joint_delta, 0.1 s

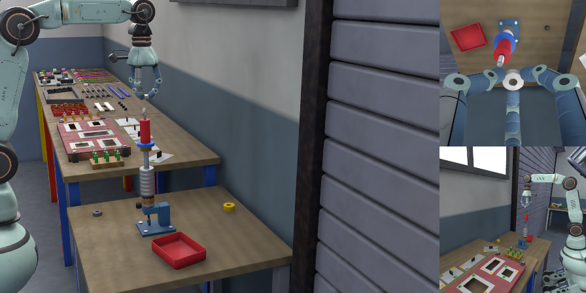R joints 10 -1 80 2 90 -53, 407 -63 458, 0 0 -100, 73 68 0, 23, tips 0 -19 146, 17 9 146, -17 10 146. Torso joints 166. Base. Camera -319 -1431 753, 57 77 -29, 80 -60 0

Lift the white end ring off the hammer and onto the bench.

R456518529492452573485t500508497i489495495m511494495 B500500500
